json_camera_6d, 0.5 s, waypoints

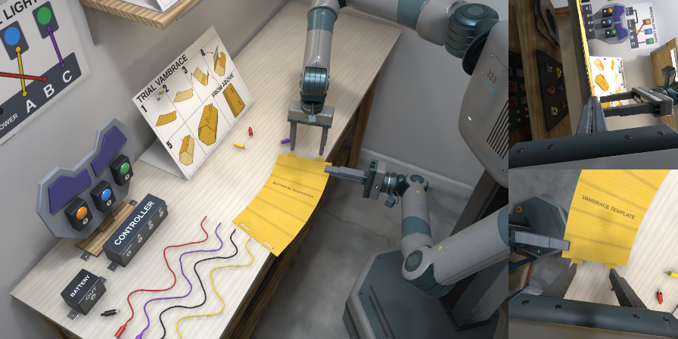R 166 -68 1464, 1 66 75, -97 -18 17, 79. L 230 2 1444, -96 -21 19, 0 -66 -75, 0. Base. Camera 1090, 0 -66 -75
{"right": {"position": [0.166, -0.068, 1.464], "rotation": [-0.245, 0.728, -0.640, -0.970, -0.179, 0.167], "gripper": 0.079}, "left": {"position": [0.230, 0.002, 1.444], "rotation": [-0.285, 0.719, -0.634, -0.003, -0.662, -0.749], "gripper": 0.000}, "base": [0.000, 0.000, 0.000]}

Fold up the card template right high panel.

{"right": {"position": [0.165, -0.055, 1.480], "rotation": [-0.245, 0.728, -0.641, -0.970, -0.179, 0.167], "gripper": 0.079}, "left": {"position": [0.230, -0.010, 1.431], "rotation": [-0.287, 0.719, -0.633, -0.011, -0.663, -0.749], "gripper": 0.000}, "base": [0.000, 0.000, 0.000]}
